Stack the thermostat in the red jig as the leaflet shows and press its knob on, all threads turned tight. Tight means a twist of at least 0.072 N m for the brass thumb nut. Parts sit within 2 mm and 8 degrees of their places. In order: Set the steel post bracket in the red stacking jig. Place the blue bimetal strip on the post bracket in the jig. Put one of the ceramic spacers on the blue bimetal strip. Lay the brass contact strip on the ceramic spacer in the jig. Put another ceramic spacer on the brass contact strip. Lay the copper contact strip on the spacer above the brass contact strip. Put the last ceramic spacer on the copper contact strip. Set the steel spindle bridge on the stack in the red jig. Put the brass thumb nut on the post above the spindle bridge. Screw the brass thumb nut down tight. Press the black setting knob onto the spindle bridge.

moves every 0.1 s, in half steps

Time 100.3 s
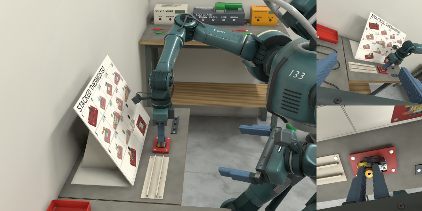C526 R499671537500600500516500599013e522593605 L537613434422522558548462579110e611667419

R500500500500610500500
R500500500499610498500e503484493
R500500500499608498500
R500500500500610500500
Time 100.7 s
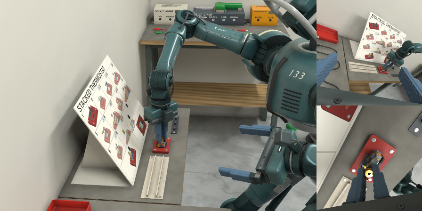C526 R500671537500600499583500556013e523590604 L537613434422522558548462579110e611667419

R500500500500610500500
R500500500500602500500
R500500500500564500500
R500500500500524500500
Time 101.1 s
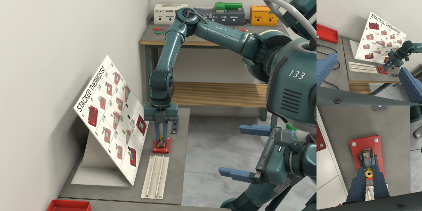C526 R500671537500600500600500492013e523587603 L537613434422522558548462579110e611667419

hold
hold
R500500500500500500510
R500500500500500500506
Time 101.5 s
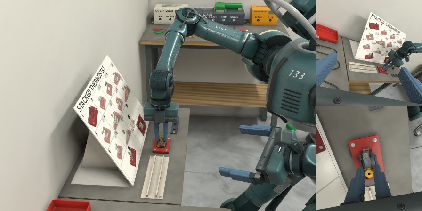C526 R500671537500600500600500490020e523587603 L537613434422522558548462579110e611667419

hold
hold
R500500500500492500500
R500500500500454500500
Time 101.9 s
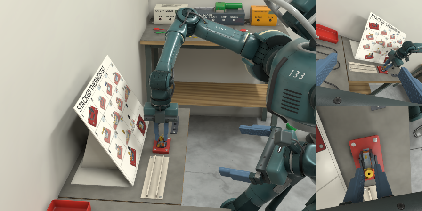C526 R500671537500600500600500496019e523588603 L537613434422522558548462579110e611667419

R500500500500414500500e498508504
R500500500500396500500
R500498500500392500500
R500500500500392500500
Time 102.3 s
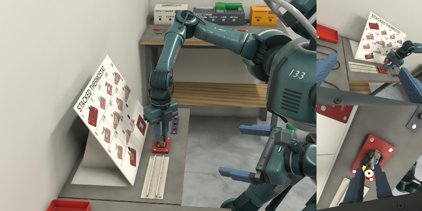C526 R500671537500600500575500566019e522590604 L537613434422522558548462579110e611667419

R500500500500390500500
R500500500500390500500e499508503
R500500500501392502500
R500500500501392502500
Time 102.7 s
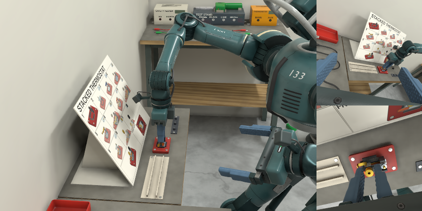C526 R500671537500600500504500600019e522592605 L537613434422522558548462579110e611668419

R501500502500390500500
R500500500500390500500
R500500500500390500500e498508501
R500500500500390500500
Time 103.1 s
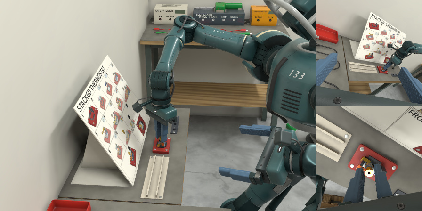C526 R500671537500600500430500571019e522595606 L537613434422522558548462579110e611667419

R500500500500392500500
R500500500500392500500
R500500500500390500500e499506503
R500500500500392500500
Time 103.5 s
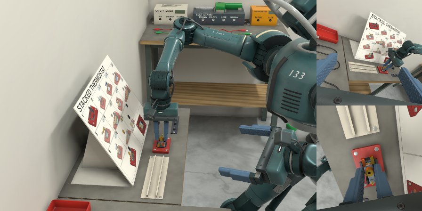C526 R500671537500600500400500499019e521597607 L537613434422522558548462579110e611667419

R500500500500392500500
R500500500500392500500
R500500500500390500500e499504498
R500500500500390500500
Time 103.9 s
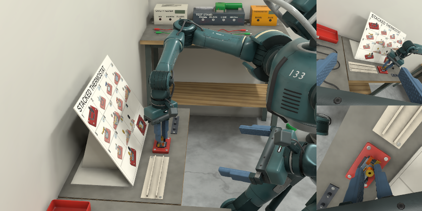C526 R500671537500600500431500427019e521599607 L537613434422522558548462579110e611668419

R500500500500390500500
R500500500500392500500
R500500500500398500500
R500500500500436500500
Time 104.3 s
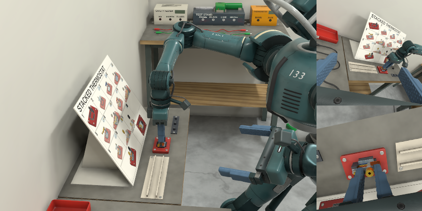C526 R500671537500600500500500400019e521601608 L537613434422522558548462579110e611667419

R500500500500476500500
hold
hold
R500500500500502500490
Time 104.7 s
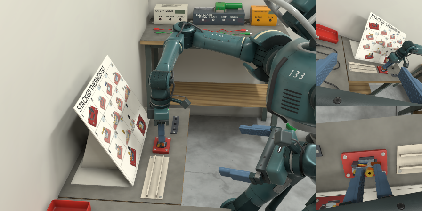C526 R500671537500600500504500400019e521601608 L537613434422522558548462579110e611667419

hold
R500500500500500500500
hold
R500500500500508500500e501492497
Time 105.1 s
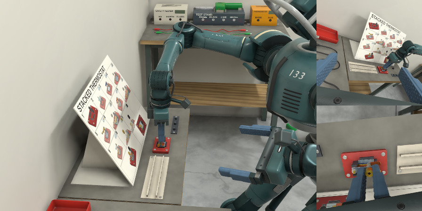C526 R500671537500600500503500400013e521601608 L537613434422522558548462579110e611667419

R500500500500544500496e501490497
R500500500500584500504
R500500500500604500500
R500500500500608500500
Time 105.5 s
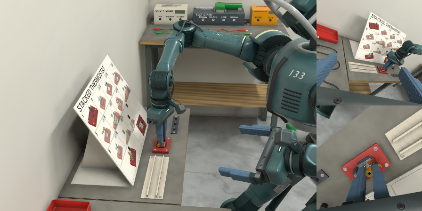C526 R500671537500600500445500416013e521600608 L537613434422522558548462579110e611667419

R500500500500610500500e502488499
R500500500500610500500
R500500500500608500500
R500500500500608500500
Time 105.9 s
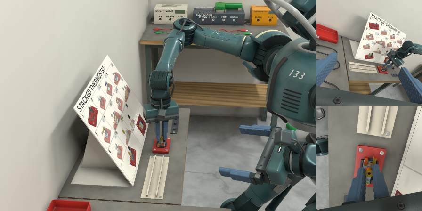C526 R499671537500600500402500482013e521598607 L537613434422522558548462579110e611667419

R500500500500610500500e502490499
R500500500500610500500
R500500500500610500500
R500500500500608500500e501488494
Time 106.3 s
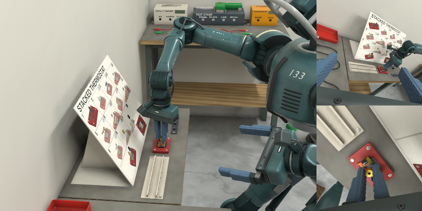C526 R499671537500600500419500559013e521597606 L537613434422522558548462579110e611668419

R500500500500608500500
R500500500500610500500
R500500500500610500500e501488494
R500500500500610500500
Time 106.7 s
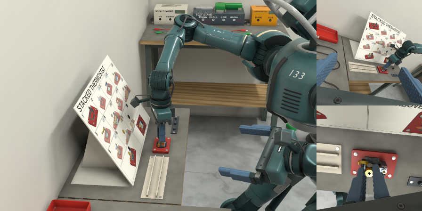C526 R499671537500600500487500599013e522594605 L537613434422522558548462579110e611667419

R500500500500608500500
R500500500500608500500
R500500500500608500500e503482493
R500500500498610501500
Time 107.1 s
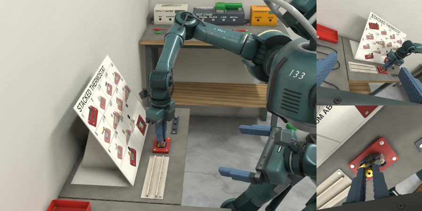C526 R499671537500600500562500578013e522591604 L537613434422522558548462579110e611667419

R502500499500610500500
R500502500499610498500
R500500500500608500500
R500500500500602500500e504482492
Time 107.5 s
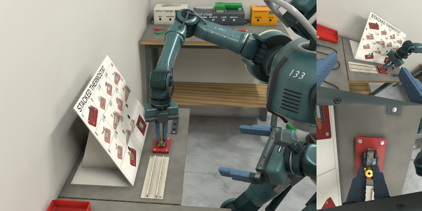C526 R499671537500600500598500519013e523589603 L537613434422522558548462579110e611667419

R500500500500564500500
R500500500500524500500
hold
hold
R500500500500500500510
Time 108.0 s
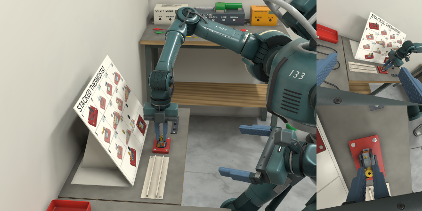C526 R500671537500600500600500490013e523587602 L537613434422522558548462579110e611668419

R500500500500500500506
hold
hold
R500500500500492500500
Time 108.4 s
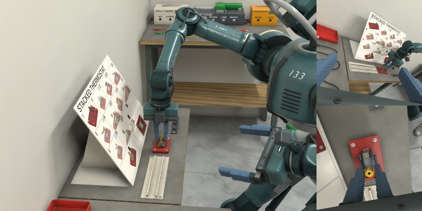C526 R500671537500600500600500490019e523587602 L537613434422522558548462579110e611668419

R500500500500456500500
R500500500500416500500
R500500500500396500500
R500502500500392500500
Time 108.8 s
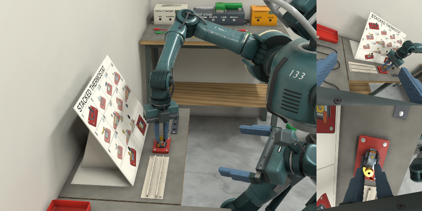C526 R500671537500600500591500541019e523590604 L537613434422522558548462579110e611668419

R500500500500392500500
R500500500500392500500e498510504
R500500500500392500500
R500500500500392500500
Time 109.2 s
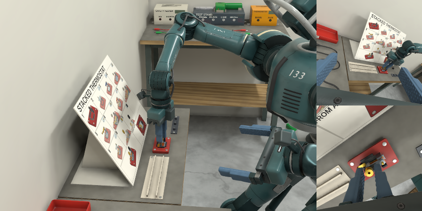C526 R500671537501600500534500594019e522592605 L537613434422522558548462579110e611667419

R500500500500392500500
R500500500498392501500e499506503
R501502502500394500500
R500500500501392502500
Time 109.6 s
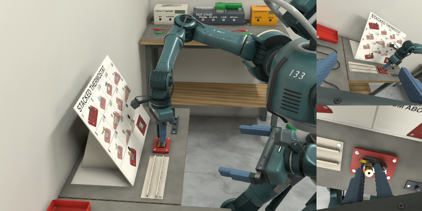C526 R500671537501600500457500590019e522594606 L537613434422522558548462579110e611667419

R500500500500392500500
R500500500500392500500
R500500500500392500500e499506503
R500500500500392500500
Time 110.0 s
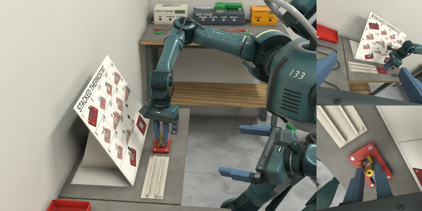C526 R500671537500600500405500532019e521597606 L537613434422522558548462579110e611667419

R500498500500392500500
R500500500500392500500
R500500500500392500500e499508503
R500500500500392500500
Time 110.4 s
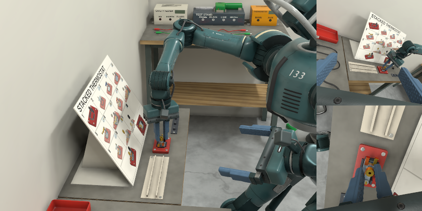C526 R500671537500600500411500455019e521599607 L537613434422522558548462579110e611667419

R500500500500392500500
R500500500500392500500e500502500
R500500500500392500500
R500500500500400500500
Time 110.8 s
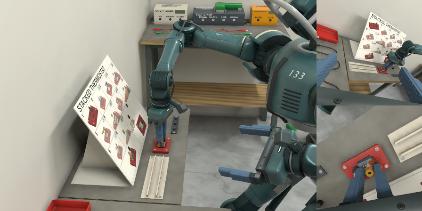C526 R500671537500600500471500404019e521600608 L537613434422522558548462579110e611668419

R500502500500436500500
R500500500
hold
hold
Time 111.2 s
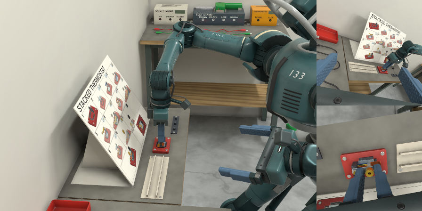C526 R500671537500600500498500400019e521601608 L537613434422522558548462579110e611668419

R500500500500500500490
hold
hold
hold
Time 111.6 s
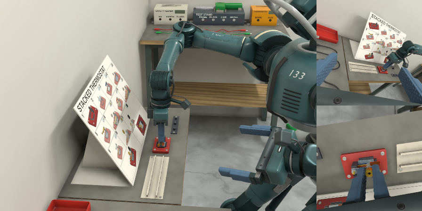C526 R500671537500600500499500400013e521601608 L537613434422522558548462579110e611668419

R500500500500524500500
R500500500500566500496
R500500500500598500504e501490497
R500500500500608500500
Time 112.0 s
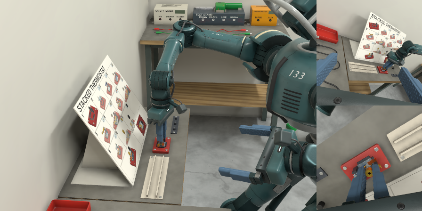C526 R500671537500600500449500414013e521600608 L537613434422522558548462579110e611667419

R500500500500608500500
R500500500499608498500e501492497
R500500500499608498500
R500500500500608500500
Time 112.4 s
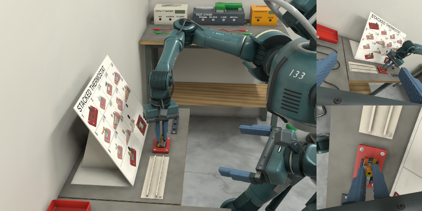C526 R499671537500600499403500476013e521598607 L537613434422522558548462579110e611667419

R500500500500606500500
R500500500500608500500e501486494
R500500500500608500500
R500500500500608500500
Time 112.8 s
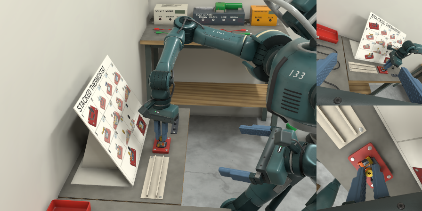C526 R499671537500600500415500553013e522596606 L537613434422522558548462579110e611667419

R501500502500608500500
R501500502500608500500
R500500500500608500500e502486496
R500500500500608500500
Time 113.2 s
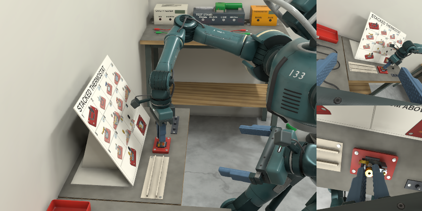C526 R499671537500600500478500598013e522594606 L537613434422522558548462579110e611668419

R500500500500608500500
R502500499499608498500
R502500499499608498500e502484492
R500500500500608500500
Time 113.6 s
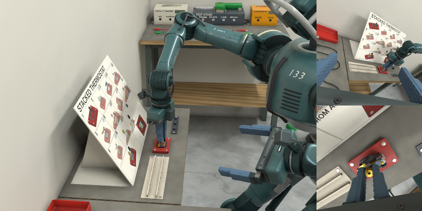C526 R500671537500600500555500583013e522592605 L537613434422522558548462579110e611667419

R500500500500608500500
R500500500500608500500
R500500500499606498500
R500500500499608498500e503484491
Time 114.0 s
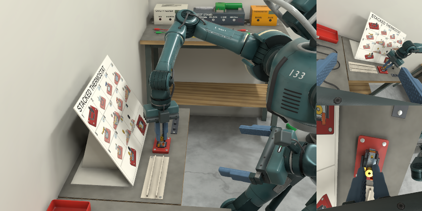C526 R500671537500600499598500519013e523589604 L537613434422522558548462579110e611667419

R500500500500584500500
R500500500500542500500
hold
hold
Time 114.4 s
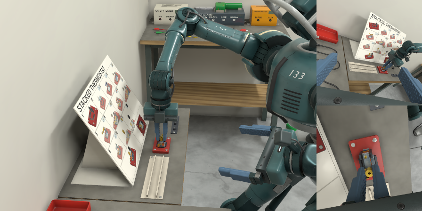C526 R500671537500600499600500491013e523587603 L537613434422522558548462579110e611668419

R500500500500500500510
R500500500500500500506
hold
hold
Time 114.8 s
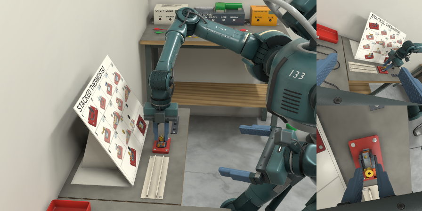C526 R500671537500600499600500491023e523587603 L537613434422522558548462579110e611668419

R500500500500492500500
R500500500500456500500
R500500500500418500500
R500500500501398502500
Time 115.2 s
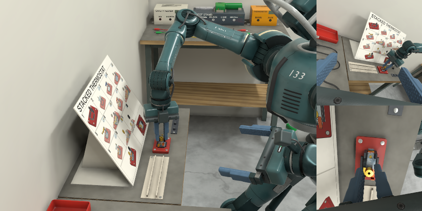C526 R500671537500600499595500531019e523589604 L537613434422522558548462579110e611668419

R500500500501394502500
R500500500500394500500
R500500500500394500500e498508504
R500500500500394500500
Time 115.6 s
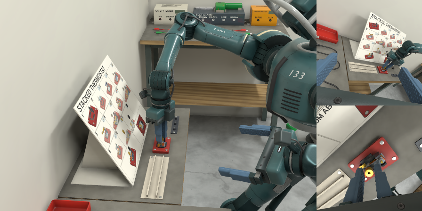C526 R500671537500600499545500589019e522592605 L537613434422522558548462579110e611667419

R500500500500392500500
R500502500500394500500
R500500500500394500500
R500500500501394502500e499506503
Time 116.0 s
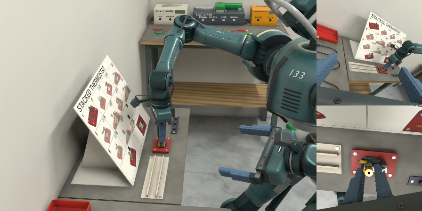C526 R500671537501600500469500595019e522595606 L537613434422522558548462579110e611667419

R500500500498394501500
R500500500500392500500
R500500500500394500500
R500500500500394500500e500502500
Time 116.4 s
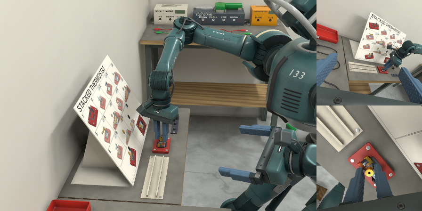C526 R500671537500600500410501545019e521597607 L537613434422522558548462579110e611667419

R500500500500394500500
R500498500500394500500
R500500500500394500500
R500500500500394500500
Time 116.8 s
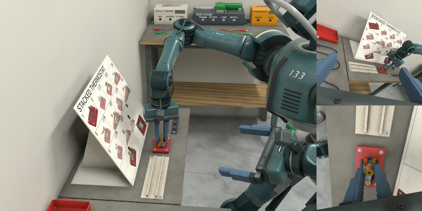C526 R500671537500600500405500468019e521598607 L537613434422522558548462579110e611667419

R500502500500394500500
R500500500500394500500e501504504
R500500500500394500500
R500500500500392500500
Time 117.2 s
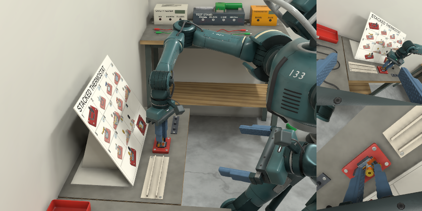C526 R500671537500600500456500410019e521600607 L537613434422522558548462579110e611667419

R500500500500400500500
R500500500500438500500e500498500
R500500500500478500500
R500500500500496500500
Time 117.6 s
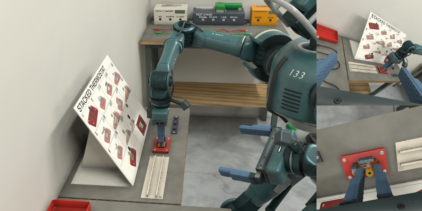C526 R500671537500600500492500400019e521600608 L537613434422522558548462579110e611667419

R500500500
R500500500500500500490
hold
hold
hold
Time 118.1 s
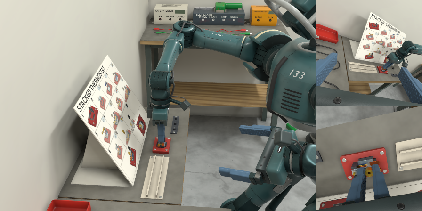C526 R500671537500600500492500400013e521600608 L537613434422522558548462579110e611667419

R500500500500508500500
R500500500500544500496
R500500500500584500504
R500500500500602500500
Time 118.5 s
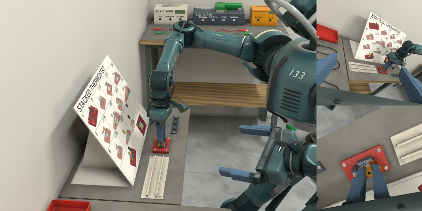C526 R499671537500600500462500408013e521600608 L537613434422522558548462579110e611667419

R500500500500606500500e502490499
R500500500500606500500
R500500500500606500500
R500500500500606500500e501490497
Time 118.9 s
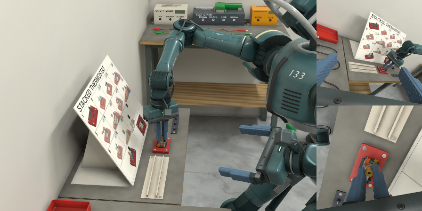C526 R499671537500600500408500462013e521599607 L537613434422522558548462579110e611667419

R500500500500606500500
R500500500500606500500
R500500500500606500500
R500500500500606500500e501488494
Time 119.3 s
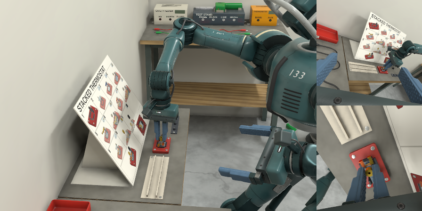C526 R499671537500600500404500529013e521597607 L537613434422522558548462579110e611667419

R500500500500606500500
R500500500500606500500
R500500500500606500500
R502500499500606500500e502486496
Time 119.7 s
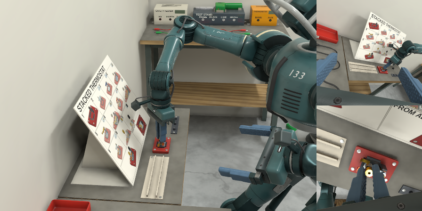C526 R499671537500600500462500592013e522595606 L537613434422522558548462579110e611667419

R502500499500606500500
R500500500500608500500
R500500500500606500500
R500500500500606500500e502486496
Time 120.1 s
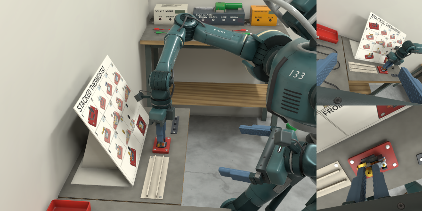C526 R499671537500600500539500592013e522593605 L537613434422522558548462579110e611667419

R500500500500606500500
R500500500500608500500
R500500500500606500500e504484495
R500500500500606500500
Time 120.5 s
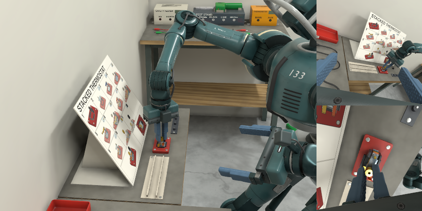C526 R499671537500600500593500538013e522590604 L537613434422522558548462579110e611668419

R500500500500598500500
R500500500499562498500
R500500500500524500500
R500500500500504500500
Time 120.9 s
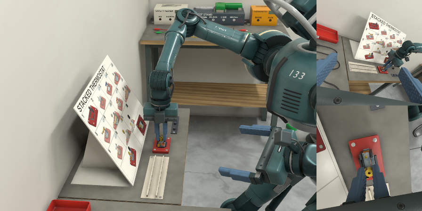C526 R499671537500600500600500491013e523588603 L537613434422522558548462579110e611668419

hold
R500500500500500500510
R500500500500500500506
hold
